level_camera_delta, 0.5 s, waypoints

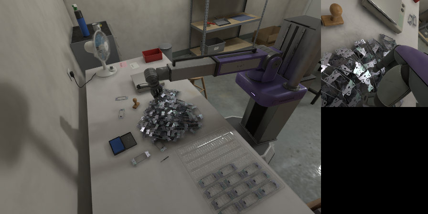R -83 693 818, 15 95 -25, -4 26 96, 25, tips 15 17 122, 15 78 123, 6 36 87, -9 31 78, -18 33 70. Base. Camera 819, -6 68 73, 100 9 0

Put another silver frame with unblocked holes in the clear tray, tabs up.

R500500500501500500530t500478501i500524496r500500499l500500501 B500500500
